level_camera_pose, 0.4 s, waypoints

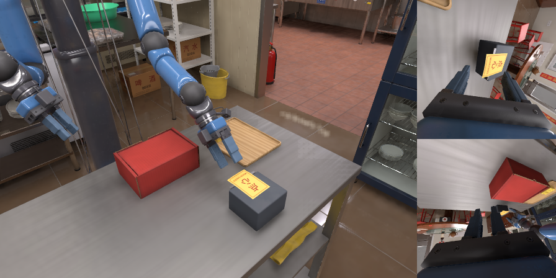R -392 407 627, 61 76 -20, 32 0 95, 22. L 45 524 632, 46 71 -53, 46 -70 -54, 72. Base. Camera 635, -2 58 82, 100 3 0
R402602407561576480532500595022 L511631408546571447546430446072 B500500500

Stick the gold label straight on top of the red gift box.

L517638401546571446545429446034
